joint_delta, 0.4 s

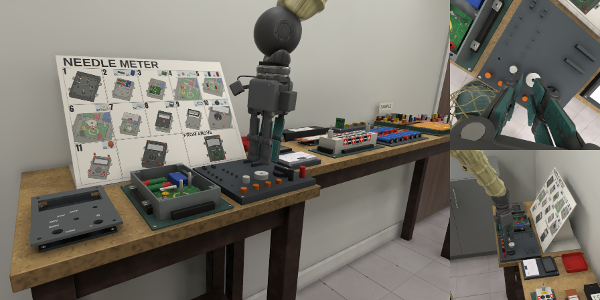R joints 153 27 8 130 -57 -33 45, 568 -275 63, 6 0 -100, 1 -100 0, 20. Torso joints 537. Camera 268 216 219, 61 -75 -26, -77 -64 2

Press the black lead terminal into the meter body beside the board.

R533538450528447502458500
